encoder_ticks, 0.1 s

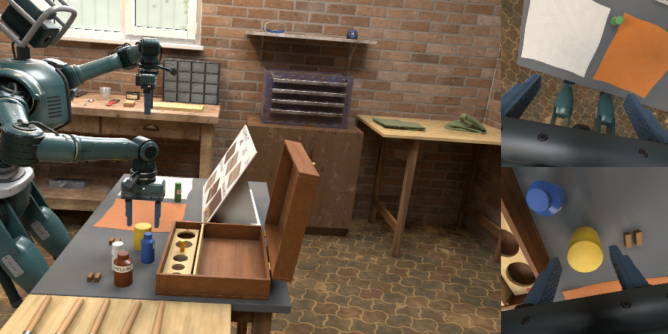R joints 71 68 -82 105 -99 82 -47, 426 -348 878, 0 0 -100, -99 11 0, 64. L joints 111 31 -87 102 111 -100 74, 406 92 1121, 0 0 -100, 0 -100 0, 110. Torso joints 395. Base. Camera 521 -1559 1404, 15 95 -28, 99 -14 7
2850,2827,1120,3243,917,2985,1512,64,3315,2398,1062,3213,3314,915,2891,110,395,0,0,2048

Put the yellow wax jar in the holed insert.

2838,2820,1114,3233,908,2974,1511,61,3315,2398,1062,3213,3314,915,2891,110,395,0,0,2048
